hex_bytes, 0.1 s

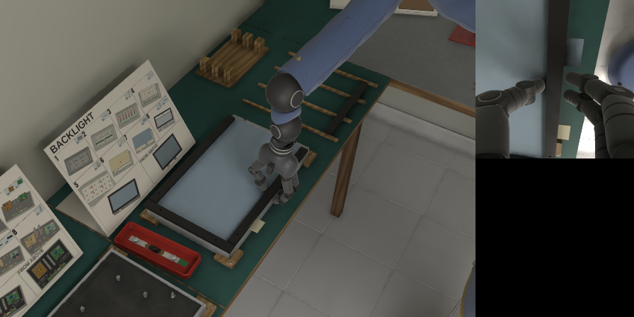R 96 1240 1026, -9 99 6, 83 10 -54, 30, tips 0 -27 176, 15 25 178, -15 25 178. Base. Camera 1304, 0 74 68, 100 0 0

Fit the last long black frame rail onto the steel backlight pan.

7F68017F8800800800CA2800800800800800800800800800800800800
